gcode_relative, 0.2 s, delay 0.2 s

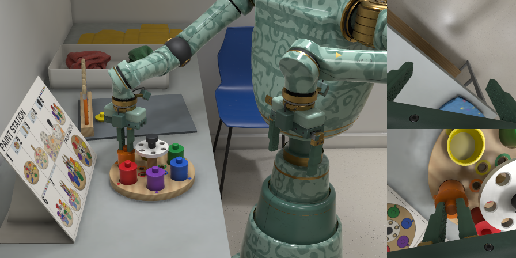R 542 -161 89, 2 0 -100, -55 84 -1, 16. L 410 370 272, 1 0 -100, 0 100 0, 110. Base. Camera 1136 1109 843, -49 -75 -45, -84 54 1

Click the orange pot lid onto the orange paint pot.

T1 G91 G1 X0.0 Y0.0 Z0.0 A0.0 B0.0 C0.0 S26.6
